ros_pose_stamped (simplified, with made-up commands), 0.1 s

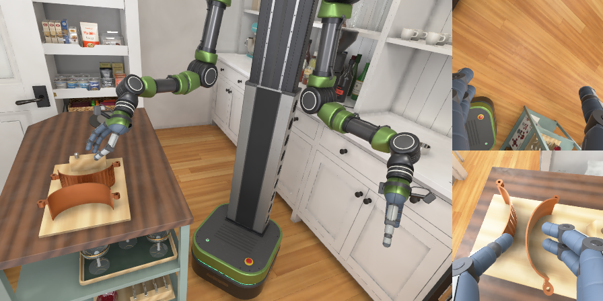R 656 -295 164, 63 -26 -73, -39 -92 0, 36, tips 0 -27 146, 12 26 146, -12 26 146. L 408 568 109, 27 20 -94, 96 -18 24, 126, tips 0 75 145, 12 -74 147, -12 -74 147. Base. Camera 1120 371 629, -78 -37 -50, -47 87 10
right_pose: {position: {x: 0.6561, y: -0.2954, z: 0.1637}, orientation: {x: 0.912, y: -0.185, z: 0.358, w: 0.072}}
right_gripper: {position: 0.0361}
right_thumb: {thumb_x: 0.0000, thumb_y: -0.0274, thumb_z: 0.1455}
right_index: {index_x: 0.0115, index_y: 0.0258, index_z: 0.1462}
right_middle: {middle_x: -0.0115, middle_y: 0.0258, middle_z: 0.1462}
left_pose: {position: {x: 0.4083, y: 0.5677, z: 0.1085}, orientation: {x: 0.748, y: 0.641, z: 0.171, w: 0.011}}
left_gripper: {position: 0.1261}
left_thumb: {thumb_x: 0.0000, thumb_y: 0.0752, thumb_z: 0.1454}
left_index: {index_x: 0.0115, index_y: -0.0741, index_z: 0.1465}
left_middle: {middle_x: -0.0115, middle_y: -0.0741, middle_z: 0.1465}
base: {forward: 0.0000, left: 0.0000, turn_left: 0.000}

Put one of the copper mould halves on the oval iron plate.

right_pose: {position: {x: 0.6603, y: -0.2908, z: 0.1351}, orientation: {x: 0.913, y: -0.181, z: 0.358, w: 0.070}}
right_gripper: {position: 0.0366}
right_thumb: {thumb_x: 0.0000, thumb_y: -0.0277, thumb_z: 0.1456}
right_index: {index_x: 0.0115, index_y: 0.0262, index_z: 0.1463}
right_middle: {middle_x: -0.0115, middle_y: 0.0262, middle_z: 0.1463}
left_pose: {position: {x: 0.4083, y: 0.5679, z: 0.1083}, orientation: {x: 0.748, y: 0.641, z: 0.171, w: 0.011}}
base: {forward: -0.0001, left: -0.0001, turn_left: 0.000}
